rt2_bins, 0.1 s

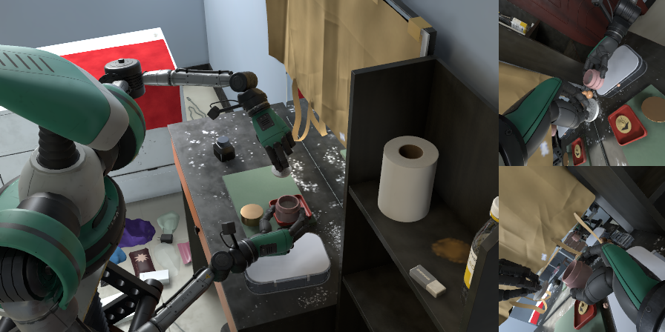R 450 249 137, 17 99 1, 99 -17 0, 53, tips 15 13 124, 24 80 125, 6 80 125, -10 43 56, -22 42 51. L 425 359 198, 36 4 -93, -39 91 -12, 3, tips 14 -37 124, 24 -57 126, 6 -53 124, -10 -41 60, -21 -40 55. Camera 560 -886 1181, -13 77 -62, 99 14 -4

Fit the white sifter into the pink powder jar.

0 128 128 128 128 128 128 155 128 128 128 128 128 128 128 128 128 128 128 128 128 128 128 133 110 130 127 128 123 255 128 128 128 128 128 128 128 128 128 128 128 128 128 128 128
